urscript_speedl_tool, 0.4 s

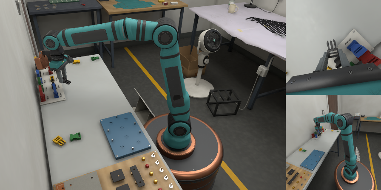R -416 709 1063, 3 100 -2, -23 -1 -97, 34. Base. Camera 1632, 2 60 80, 100 -4 0

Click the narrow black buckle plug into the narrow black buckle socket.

speedl(in_tool([-0.056, -0.001, -0.037, -0.31, -1.13, -0.91]), a=5)
rq_move(255)
set_base([0.000, 0.000, 0.000])
